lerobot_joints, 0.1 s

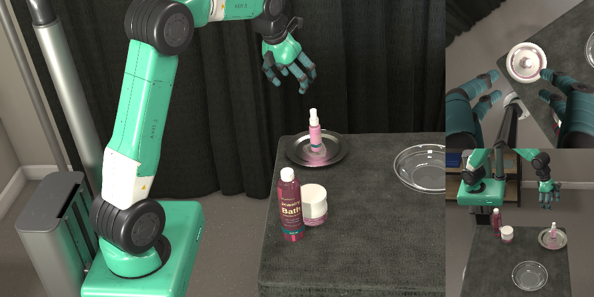R joints -57 23 88 0 50 90, 361 472 240, 17 27 -95, 84 -54 0, 60, tips 18 -38 147, 18 38 146, -18 39 146, -18 -38 147. Torso joints 901. Camera 521 -832 1001, -22 78 -58, 97 17 -15
{"j1.pos": -57.4, "j2.pos": 23.3, "j3.pos": 88.1, "j4.pos": 0.2, "j5.pos": 50.3, "j6.pos": 89.7, "grip.pos": 47, "thumb_x.pos": 18.4, "thumb_y.pos": -38.0, "thumb_z.pos": 146.7, "index_x.pos": 18.4, "index_y.pos": 37.8, "index_z.pos": 146.5, "middle_x.pos": -18.4, "middle_y.pos": 38.6, "middle_z.pos": 146.5, "ring_x.pos": -18.4, "ring_y.pos": -37.9, "ring_z.pos": 147.0, "t1.pos": 901.3}

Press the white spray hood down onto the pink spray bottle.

{"j1.pos": -57.3, "j2.pos": 21.6, "j3.pos": 89.5, "j4.pos": 0.2, "j5.pos": 50.8, "j6.pos": 89.6, "grip.pos": 48, "thumb_x.pos": 18.4, "thumb_y.pos": -38.2, "thumb_z.pos": 146.7, "index_x.pos": 18.4, "index_y.pos": 38.2, "index_z.pos": 146.5, "middle_x.pos": -18.4, "middle_y.pos": 39.1, "middle_z.pos": 146.9, "ring_x.pos": -18.4, "ring_y.pos": -38.3, "ring_z.pos": 147.0, "t1.pos": 901.3}
